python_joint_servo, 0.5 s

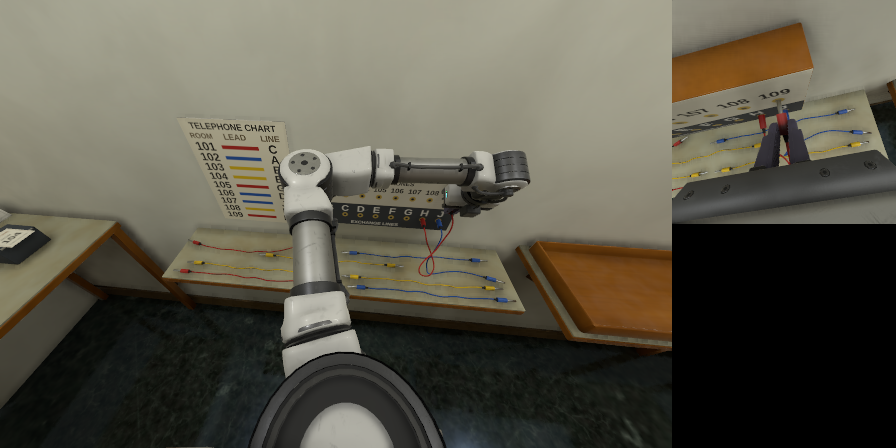R joints -21 102 86 107 -72 -88 -87, 750 -266 262, 51 -1 -86, 0 -100 1, 13. Torso joints 648. Base. Camera 250 8 681, 70 7 -71, 10 -99 0
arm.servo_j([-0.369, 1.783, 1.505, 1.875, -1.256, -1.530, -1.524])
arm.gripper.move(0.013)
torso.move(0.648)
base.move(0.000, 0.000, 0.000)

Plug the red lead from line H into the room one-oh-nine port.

arm.servo_j([-0.365, 1.785, 1.518, 1.849, -1.249, -1.512, -1.508])
arm.gripper.move(0.000)
torso.move(0.650)
